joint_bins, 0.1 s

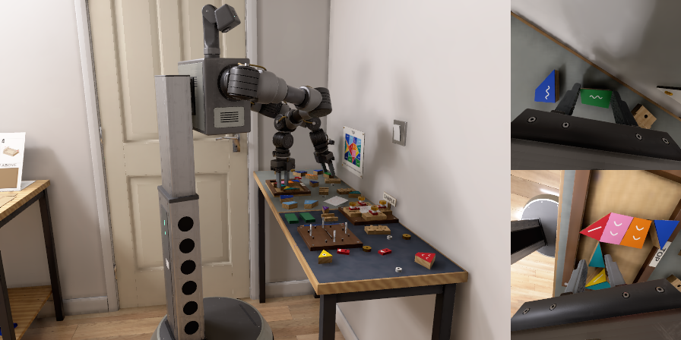R joints 79 -9 -117 92 -65 -12 91, 384 31 35, 0 0 -100, 98 18 0, 33. L joints 71 2 -98 29 -50 -12 117, 732 155 30, 37 1 -93, 3 -100 0, 55. Torso joints 840. Base. Camera -476 -1504 527, 41 88 -23, 90 -43 -1

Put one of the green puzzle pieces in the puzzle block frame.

130 131 132 133 127 128 134 76 131 133 130 140 125 125 129 116 128 128 128 128
